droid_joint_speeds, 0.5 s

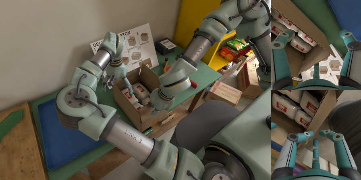R joints 138 -12 -111 111 -81 64 90, 333 118 182, 23 0 -97, -97 -1 -23, 19, tips 0 -16 146, 16 10 147, -15 9 147. L joints 112 32 -106 89 -105 105 94, 538 183 189, 1 0 -100, 28 96 0, 138, tips 0 76 147, 66 -38 146, -69 -38 146. Torso joints 272. Base. Camera 103 377 733, 52 -35 -78, -57 -82 -2

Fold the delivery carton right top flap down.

[-0.06, -0.15, -0.22, 0.02, -0.36, -0.18, 0.37, 0.85, 0.000, -0.006, 0.003, 0.000, 0.000, 0.000, 0.000, 0.000, 0.000, -0.01, 0.04, 0.02, 0.13, -0.01, -0.02, 0.10, 0.13, 0.000, 0.000, 0.000, 0.000, 0.000, 0.000, 0.007, 0.002, 0.002, 0.000, 0.000, 0.000, 0.000]
